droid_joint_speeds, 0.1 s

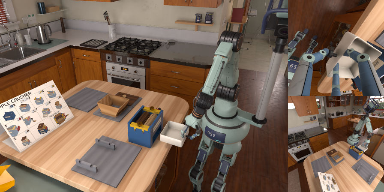R joints -2 9 127 -26 38 98, 381 -53 1022, 8 -26 -96, 24 -93 27, 39, tips 0 -30 151, 23 12 148, -22 13 147. Torso joints 307. Base. Camera 1284 409 1845, -65 -57 -50, -65 76 -1

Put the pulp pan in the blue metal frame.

[0.23, 0.24, 0.19, -0.29, -0.46, 0.12, 0.83, 0.000, 0.000, 0.000, 0.000, 0.000, 0.000, 0.000, 0.000, 0.000, 0.000, 0.000, 0.000, 0.00]
